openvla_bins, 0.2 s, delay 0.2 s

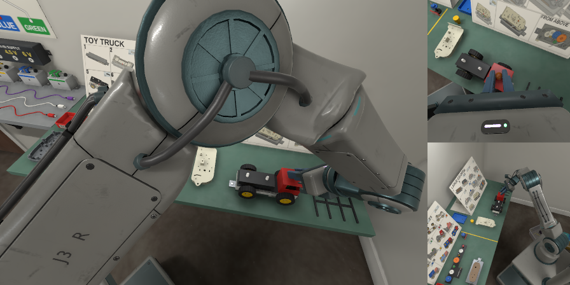R 224 84 520, -26 7 96, 93 -24 27, 15. Camera 550, 5 -66 -75

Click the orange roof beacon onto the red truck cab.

128 125 125 128 128 128 1
